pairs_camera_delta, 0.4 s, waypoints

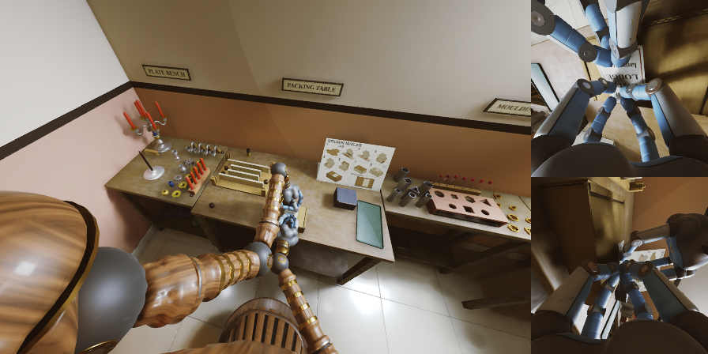R 131 225 971, 27 -48 84, 74 -46 -50, 4, tips 0 -11 178, 11 1 179, 0 12 178, -11 0 179. L 164 176 1028, 35 73 59, -89 45 -3, 16, tips 0 14 173, 21 0 179, 0 -21 179, -15 0 174. Base. Camera 1756, 0 -66 -75

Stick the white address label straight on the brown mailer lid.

R: position x=+0 y=+1 z=+0 rotation rx=+0.1 ry=+0.0 rz=+0.0 grip=+9 thumb thumb_x=+0 thumb_y=-6 thumb_z=+1 index index_x=+6 index_y=+0 index_z=+0 middle middle_x=+0 middle_y=+5 middle_z=+0 ring ring_x=-7 ring_y=+1 ring_z=+1 | L: position x=-2 y=+6 z=+5 rotation rx=-0.1 ry=-0.1 rz=+0.1 grip=+33 thumb thumb_x=+0 thumb_y=+27 thumb_z=+8 index index_x=+5 index_y=+0 index_z=+0 middle middle_x=+0 middle_y=-4 middle_z=-1 ring ring_x=-26 ring_y=+2 ring_z=+7 | base forward=+0 left=+0 turn_left=+0.0
